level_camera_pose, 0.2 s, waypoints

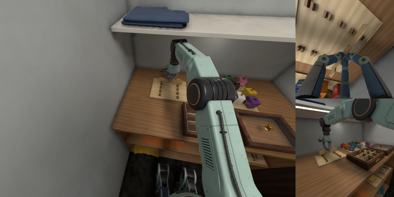R 171 491 583, 2 99 12, 17 -12 98, 1, tips 0 -10 147, 5 5 146, -7 5 145. Base. Camera 565, 0 78 62, 100 0 0
R543623396502599512517488598001t500500500i500500500m500500500 B500500500

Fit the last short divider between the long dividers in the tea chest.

R543622396502599514517486598000t500516491i485489488m515490489
